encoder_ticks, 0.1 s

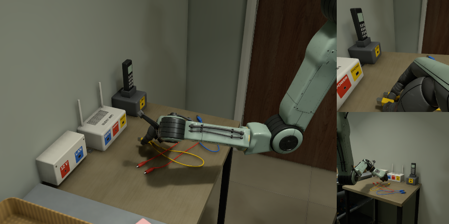R joints -30 11 93 -50 -93 127, 624 98 828, 62 -2 -79, -4 -100 0, 0, tips 22 43 149, 22 69 150, 8 54 76, -13 52 68. Torso joints 631. Base. Camera 133 1035 1608, 34 -78 -53, -92 -40 0
1707,2168,3110,1475,987,3496,0,22,43,149,22,69,150,8,54,76,-13,52,68,631,0,0,2048

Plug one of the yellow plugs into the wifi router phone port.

1707,2169,3109,1475,987,3497,0,24,53,146,24,60,147,8,54,75,-13,52,68,630,0,0,2048
